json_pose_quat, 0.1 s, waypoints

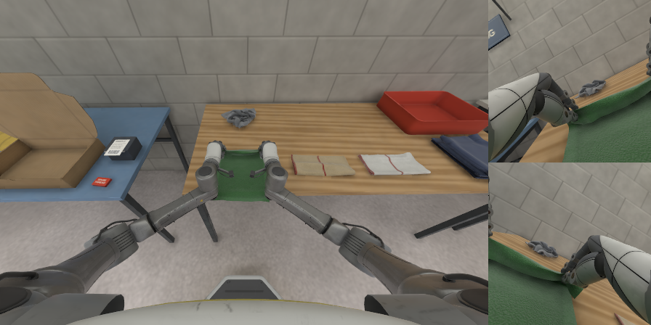R 713 -86 52, 69 13 -71, 72 -7 69, 0, tips 17 41 136, 26 55 136, 6 56 136, -11 52 131. L 710 107 54, 69 -12 -72, -73 -7 -68, 1, tips 17 -40 136, 26 -57 136, 6 -57 137, -12 -51 131. Base. Head 0 49. Camera 133 0 623, 66 0 -75, 0 -100 0
{"right": {"position": [0.713, -0.086, 0.052], "rotation": [0.211, 0.659, 0.648, 0.317], "gripper": 0.000, "thumb": [0.017, 0.041, 0.136], "index": [0.026, 0.055, 0.136], "middle": [0.006, 0.056, 0.136], "ring": [-0.011, 0.052, 0.131]}, "left": {"position": [0.710, 0.107, 0.054], "rotation": [0.212, -0.663, 0.647, -0.310], "gripper": 0.001, "thumb": [0.017, -0.040, 0.136], "index": [0.026, -0.057, 0.136], "middle": [0.006, -0.057, 0.137], "ring": [-0.012, -0.051, 0.131]}, "base": [0.000, 0.000, 0.000], "head": [0.001, 0.848]}

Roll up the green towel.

{"right": {"position": [0.733, -0.086, 0.053], "rotation": [0.206, 0.659, 0.653, 0.312], "thumb": [0.023, 0.082, 0.116], "index": [0.019, 0.032, 0.126], "middle": [0.006, 0.045, 0.130]}, "left": {"position": [0.731, 0.107, 0.055], "rotation": [0.203, -0.667, 0.650, -0.301], "gripper": 0.000, "thumb": [0.022, -0.081, 0.116], "index": [0.019, -0.033, 0.126], "middle": [0.005, -0.043, 0.129], "ring": [-0.012, -0.052, 0.131]}, "base": [0.000, 0.001, 0.000], "head": [-0.014, 0.844]}
